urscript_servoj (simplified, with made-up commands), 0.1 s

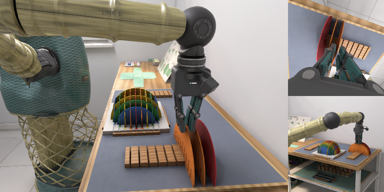R joints 131 53 46 86 -66 -84 96, 792 -469 126, 0 0 -100, -96 -29 0, 13. Torso joints 467. Camera 781 -879 364, -22 90 -38, 97 24 -1
servoj([2.2929, 0.9283, 0.8101, 1.5078, -1.1528, -1.4578, 1.6695])
rq_move(225)
set_torso([0.467])

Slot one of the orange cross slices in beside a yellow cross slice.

servoj([2.2915, 0.9272, 0.8101, 1.5065, -1.1518, -1.4568, 1.6689])
rq_move(255)
